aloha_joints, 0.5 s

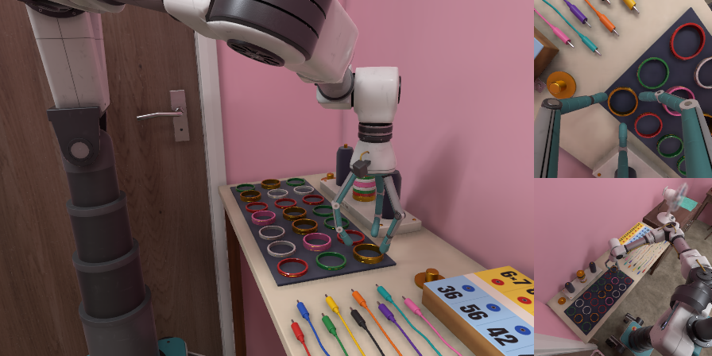R joints 74 51 -100 108 72 -72 -45, 528 -246 44, 0 0 -100, -26 97 0, 62, tips 0 -37 199, 33 19 200, -33 19 200. Torso joints 428. Base. Camera 170 -869 416, 23 92 -32, 97 -25 -4
[1.290, 0.897, -1.742, 1.878, 1.264, -1.258, -0.787, 0.36, 0.000, -0.037, 0.199, 0.033, 0.019, 0.200, -0.033, 0.019, 0.200, 0.428, 0.000, 0.000, 0.000]

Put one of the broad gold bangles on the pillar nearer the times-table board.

[1.251, 0.878, -1.753, 1.838, 1.234, -1.221, -0.793, 0.36, 0.000, -0.037, 0.199, 0.033, 0.018, 0.199, -0.033, 0.018, 0.199, 0.428, 0.000, 0.000, 0.000]
